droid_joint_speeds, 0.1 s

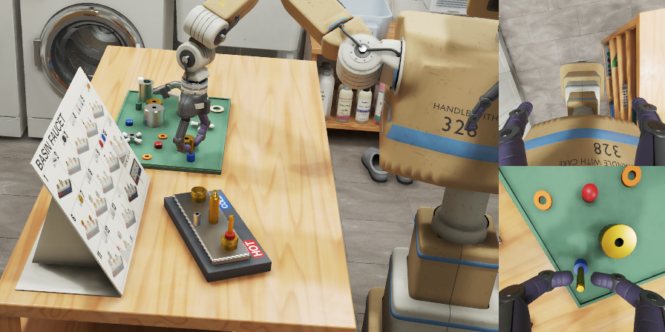R joints 49 139 -91 110 -50 18 -90, -16 -637 901, 0 0 -100, -92 38 0, 19, tips 0 -18 130, 0 18 131. L joints 165 -12 -120 81 -41 77 -70, 283 -8 1186, 0 0 -100, 0 -100 0, 126, tips 0 75 146, 0 -74 147. Torso joints 468. Base. Camera 1666 -344 1810, -87 -8 -48, -13 99 8

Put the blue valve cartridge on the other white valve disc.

[0.06, -0.07, -0.11, -0.02, 0.06, -0.09, 0.01, 0.85, 0.000, 0.000, 0.000, 0.000, 0.000, 0.000, 0.00, 0.00, 0.00, 0.00, 0.00, 0.00, 0.00, 0.00, 0.000, 0.000, 0.000, 0.000, 0.000, 0.000, 0.000, 0.000, 0.000, 0.00]
